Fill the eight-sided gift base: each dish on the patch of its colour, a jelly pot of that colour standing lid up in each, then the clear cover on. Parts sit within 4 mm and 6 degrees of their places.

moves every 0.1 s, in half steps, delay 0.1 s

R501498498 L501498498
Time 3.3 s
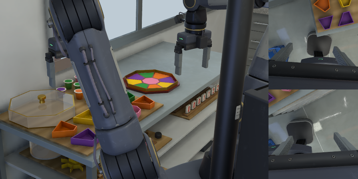C523 R549620579500600500580500560110e605546526 L458612530500600500580500560110e474545454

B500499503
B501495511
B502489521
B503484532
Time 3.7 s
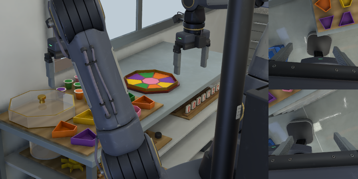C523 R547620580500600500579500562110e605546528 L457612529501600500578500562110e474545454

B503480541
B504475551
B505471559
B506467566
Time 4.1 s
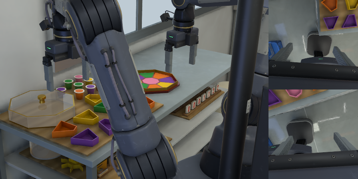C523 R539620586500600500570500572110e603546541 L456612523501600500569500572110e483545451

B507465572
B508464575
B508463576
B508461579
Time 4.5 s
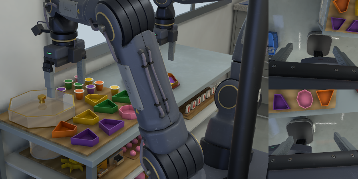C523 R525620593500600500555500584110e596546562 L456612515501600500554500584110e497545449

B508462578
B507463576
B507465573
B507467568
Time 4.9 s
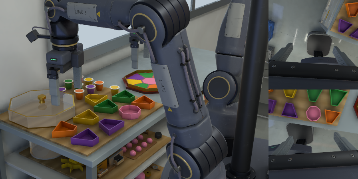C523 R505620597500600500531500595110e583546583 L459612504501600500530500595110e514545451

L501500498 B506470560
B505473554
B504479545
B502484535
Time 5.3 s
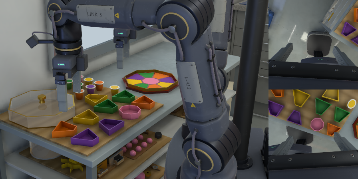C523 R491620597500600500513500599110e569546598 L462612497501600500513500599110e527545455

R502498494 B502487526
B501492514
hold
hold
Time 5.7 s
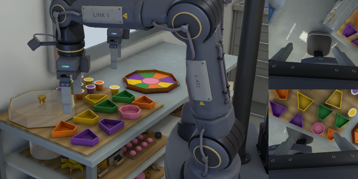C523 R486620596500600500507500600110e562546603 L464612495501600500506500600110e532545457

hold
hold
hold
R509508502500492500478 L509498489
R518518506500480500500 L517498475
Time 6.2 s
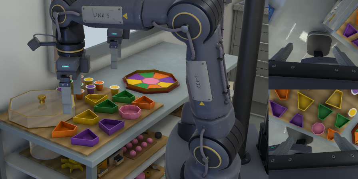C523 R486620596500600500507500600110e562546603 L464612495501600500506500600110e532545457

R536538515500458500500 L529498449
R551558522500440500500 L537500435
R551566519500440500500 L533500444
R542570517500450500500 L520498465
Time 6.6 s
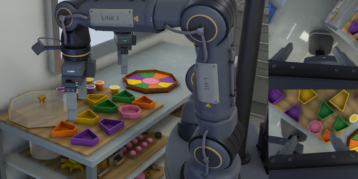C523 R493628599500600500478500597088e567546602 L469612485500600500506500600110e539545452

R524572511500470500500 L508498483
R509572504500488500500
R503570500
R503572500 L502500501
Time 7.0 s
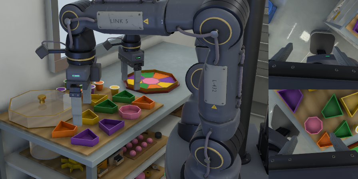C523 R498644601500600500454501589088e565546602 L471612480500600500506500600110e543545449

R503570500
R501564498
R501544498
R503524500
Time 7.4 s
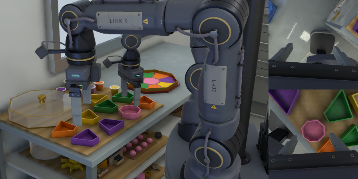C523 R498660601500600500454501589088e554547606 L471612480501600500506500600110e543545449

R503508500
hold
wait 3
L504498498
R503498500
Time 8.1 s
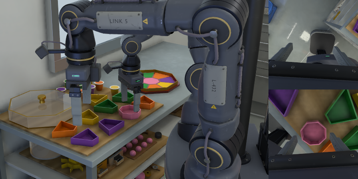C523 R498663601500600500454500589088e551547607 L471612480501600500506500600110e543545450

L504498498
hold
hold
R503504500
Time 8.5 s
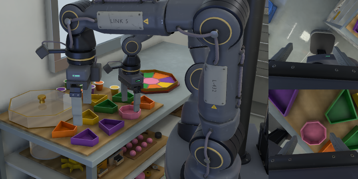C523 R498663601500600500454500589088e552547607 L472612480501600500506500600110e543545449

R503512500
R502522501
R500528500
R500524500
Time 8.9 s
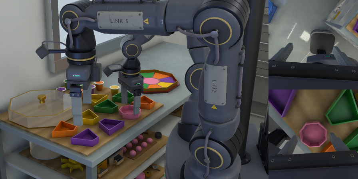C523 R498667601500600500454500589088e549548608 L472612480501600500506500600110e543545449

R500516500502500501483
hold
R503500500
hold
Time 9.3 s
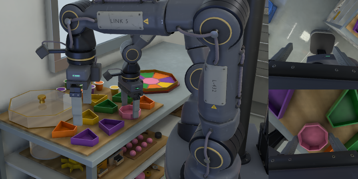C523 R498670601500600500454500589075e545549609 L472612480501600500506500600110e543545449

R503500500500500500493
hold
R501496498
R501484498
R502468504
R507456520500502500500
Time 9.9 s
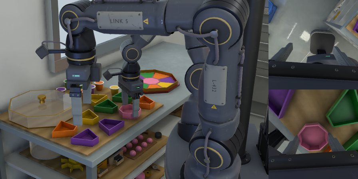C523 R498669601500600500454500589074e546549608 L472612480501600500506500600110e543545449

R514456544500504500500
R522470577500508500500
R527490606500510500500
R532500623500512500500
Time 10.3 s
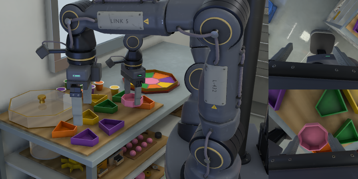C523 R501660611500600500457500590074e556547606 L472612480501600500506500600110e543545449

R536500631500512500500
R537498632500512500500 L503498500
R536498631503514500500
R536500631503514500500
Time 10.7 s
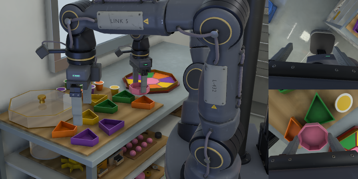C523 R508660639500600499466501594074e555548608 L472612480501600500506500600110e543545449

R536500631502512501500
R536500628500512500500
R535500625501512498500
R528510605503510500500
